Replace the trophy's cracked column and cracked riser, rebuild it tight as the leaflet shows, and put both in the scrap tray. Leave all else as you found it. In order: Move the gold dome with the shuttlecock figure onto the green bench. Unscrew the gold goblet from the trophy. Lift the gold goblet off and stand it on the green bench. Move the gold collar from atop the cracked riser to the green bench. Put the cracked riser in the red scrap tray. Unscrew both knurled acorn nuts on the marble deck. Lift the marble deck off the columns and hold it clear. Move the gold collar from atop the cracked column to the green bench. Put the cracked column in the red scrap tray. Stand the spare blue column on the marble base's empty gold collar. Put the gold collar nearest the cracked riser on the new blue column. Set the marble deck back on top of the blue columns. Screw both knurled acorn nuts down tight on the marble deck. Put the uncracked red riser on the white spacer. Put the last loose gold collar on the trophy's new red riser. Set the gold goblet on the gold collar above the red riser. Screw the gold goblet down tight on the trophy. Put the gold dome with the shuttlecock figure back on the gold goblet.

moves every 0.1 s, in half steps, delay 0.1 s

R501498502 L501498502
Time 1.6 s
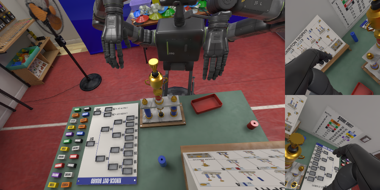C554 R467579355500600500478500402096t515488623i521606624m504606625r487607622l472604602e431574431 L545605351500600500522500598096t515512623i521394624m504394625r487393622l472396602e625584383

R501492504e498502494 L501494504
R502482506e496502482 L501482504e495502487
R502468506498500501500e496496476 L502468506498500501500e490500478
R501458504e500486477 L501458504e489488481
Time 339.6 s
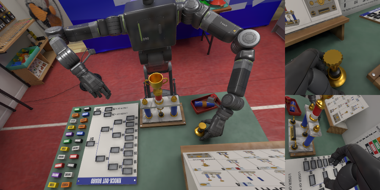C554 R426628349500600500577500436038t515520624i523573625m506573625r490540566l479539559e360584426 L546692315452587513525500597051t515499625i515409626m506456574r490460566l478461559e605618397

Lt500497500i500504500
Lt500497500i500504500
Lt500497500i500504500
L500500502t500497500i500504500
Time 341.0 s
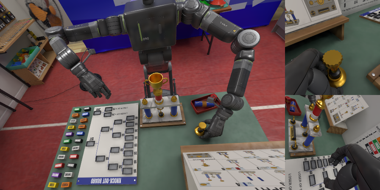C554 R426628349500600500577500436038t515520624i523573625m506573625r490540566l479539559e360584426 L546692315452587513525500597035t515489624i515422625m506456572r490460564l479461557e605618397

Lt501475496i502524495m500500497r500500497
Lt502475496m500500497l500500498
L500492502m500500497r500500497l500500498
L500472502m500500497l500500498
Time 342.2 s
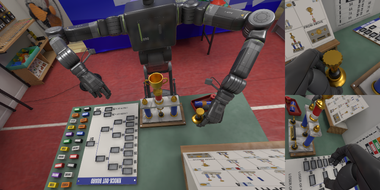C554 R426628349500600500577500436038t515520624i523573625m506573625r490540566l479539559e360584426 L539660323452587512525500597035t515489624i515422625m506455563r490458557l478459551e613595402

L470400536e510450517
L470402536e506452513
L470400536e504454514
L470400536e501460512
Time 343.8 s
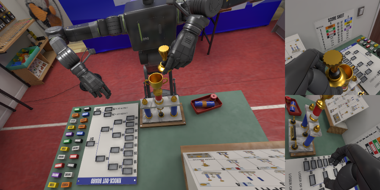C554 R426628349500600500577500436038t515520624i523573625m506573625r490540566l479539559e360583426 L500592344452587513525500597035t515489624i515422625m506454562r490458556l478458551e598559398

L477534496
L500524502
hold
hold
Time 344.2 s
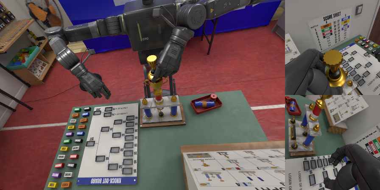C554 R426628349500600500577500436038t515520624i523573625m506573625r490540566l479539559e360583426 L495598342452587513525500597035t515489624i515422625m506454562r490458556l478458551e596559396

hold
L500498500
L500500500500500502500
L502502500
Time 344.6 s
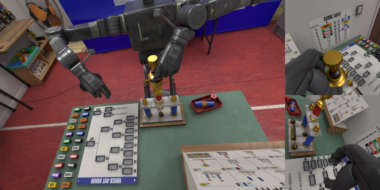C554 R426628349500600500577500436038t515520624i523573625m506573625r490540566l479539559e360583426 L494598342451586513525500597035t515489624i515422625m506454562r490458556l478458551e595560395

L504502500
L504502502
L502504502
L502506504
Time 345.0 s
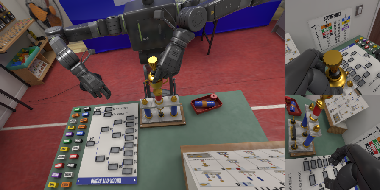C554 R426628349500600500577500436038t515520624i523573625m506573625r490540566l479539559e360583426 L494599342451586513525500597035t515489624i515422625m506454562r490458556l478458551e596560395

L502506504
L502504504
L502504502
L502502502
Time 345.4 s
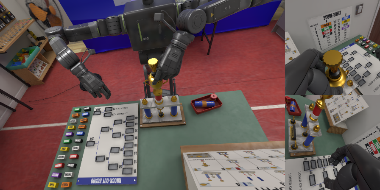C554 R426628349500600500577500436038t515520624i523573625m506573625r490540566l479539559e360583426 L494601342451586513525500597035t515489624i515422625m506454562r490458556l478458551e596561395

L502500504
hold
L502500502
hold
Lt500482498i502518497
Lt500494500i501506500
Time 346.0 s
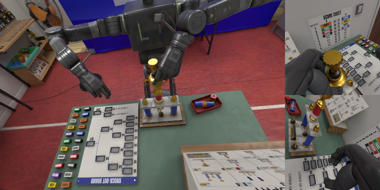C554 R426628349500600500577500436038t515520624i523573625m506573625r490540566l479539559e360583426 L494601342451586513525500597038t515490624i515420625m506454562r490458556l478458551e596561395

Lt500501500i500499500
Lt500501500i500499500
Lt500501500i500498500
Lt500502500i500498500
Lt500505500i500494500m500501502r500501501l500501501
Lt500510500i500489500m500502506r500501504l500500503
Lt500507500m500502507l501502505
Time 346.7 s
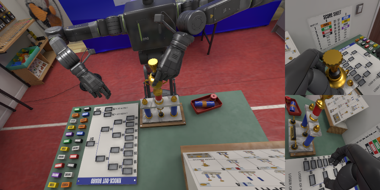C554 R426628349500600500577500436038t515520624i523573625m506573625r490540566l479539559e360583426 L494601342451586513525500597050t515498625i515411625m506456567r490459559l478459553e596561395

Lt500503500m500501507r500501507l501501503
Li500498500m500500506l501502503
Lr500501504l501501503
Lr500500502
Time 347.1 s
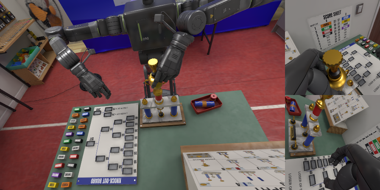C554 R426628349500600500577500436038t515520624i523573625m506573625r490540566l479539559e360583426 L494601342451586513525500597052t515499624i515408625m506457574r490460565l479461558e596561395

Ll500500502
hold
Ll500500501
hold
L504498504
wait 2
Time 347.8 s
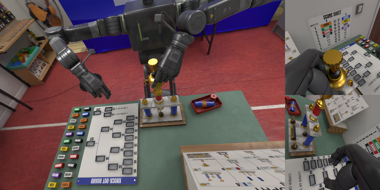C554 R426628349500600500577500436038t515520624i523573625m506573625r490540566l479539559e360583426 L494601342451586513525500597052t515499624i515408625m506457574r490460566l479461559e596561395

hold
R486486502t500493500i500506500m500507500 L514476500t500506500i500494500
R470476501t500488500i500512500m500512500 L528454497t500511499i500489499
R464474504t500484500i500516500m500516500 L536440496t500512498i500489498e516490520
R472478503t500483500i500517500m500517500 L540436496e514488521
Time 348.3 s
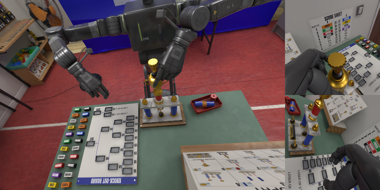C554 R421625349501600500577499436060t515509624i523585625m507585625r490540566l479539559e360584428 L499594341451586513525500597067t515509624i515397624m506457574r490460566l479461559e598560397

R484484502t500482500i500517500m500517500 L544434495e516492520
Rt500484499i500515499m500516500 L552440496t500501500e521498522
L573460508498506496500e534508530
R504498502 L593480520495510491500
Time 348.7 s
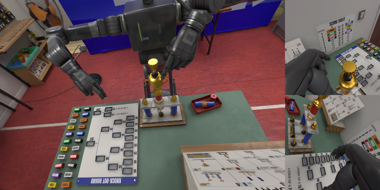C554 R418623349501600500577499436096t515489623i524605624m507605625r490540566l479539559e359584429 L510582340452587513527500596072t515513623i515395623m506457574r490460566l479461559e603560403

L606492527495512489500
L608500530494514487500
L606504530496514486500
L606502530496514486500e542528550
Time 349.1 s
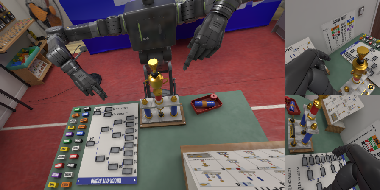C554 R419623349500600500577500436096t515488623i524606624m507606625r490540566l479539559e359584429 L530582345460591513534502594072t515512623i515395623m506457574r490460566l479461559e615567413

L606502530496512486500e538526552
L606502530494512487500e534526551
L606502528494514487500
L600502527497514488500
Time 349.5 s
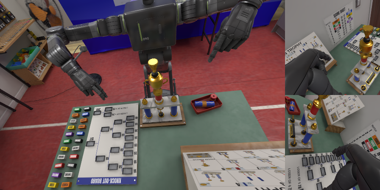C554 R419623349500600500577499436096t515488623i524606624m507606625r490540566l479539559e359584429 L553583351470595513543502590072t515512623i515395623m506457574r490460566l479461559e622573424

L579502523499510490500
L556502516499506492500
L527500507499504494500
hold
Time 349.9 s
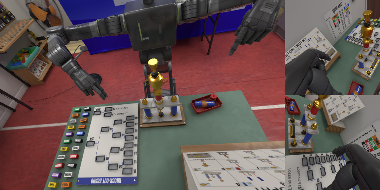C554 R419623349500600500577500436096t515488623i524606624m507606625r490540566l479539559e359584429 L569584356477596513549500587072t515512623i515395623m506457574r490460566l479461559e625577428

L498498500
hold
hold
hold
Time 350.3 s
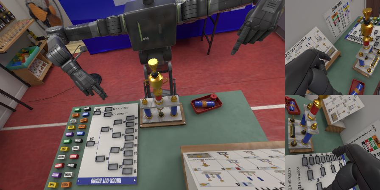C554 R419623349500600500577500436096t515488623i524606624m507606625r490540566l479539559e359584429 L569584356478597513549500587072t515512623i515395623m506457574r490460566l479461559e625577428

hold
L498498500
hold
hold
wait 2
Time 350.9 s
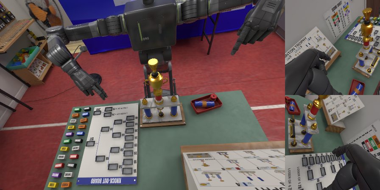C554 R419623349500600500577500436096t515488623i524606624m507606625r490540566l479539559e359584429 L569584355478597513549500587072t515512623i515395623m506457574r490460566l479461559e625577428

hold
hold
hold
hold
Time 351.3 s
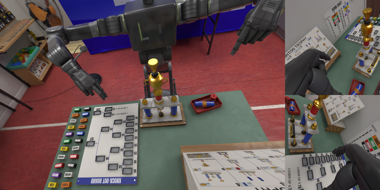C554 R419623349500600500577500436096t515488623i524606624m507606625r490540566l479539559e359584429 L569584355478597513549500587072t515512623i515395623m506457574r490460566l479461559e625577428

hold
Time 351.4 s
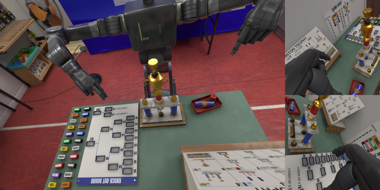C554 R419623349500600500577500436096t515488623i524606624m507606625r490540566l479539559e359584429 L569584355478597513549500587072t515512623i515395623m506457574r490460566l479461559e625577428

hold
hold
hold
hold
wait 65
done
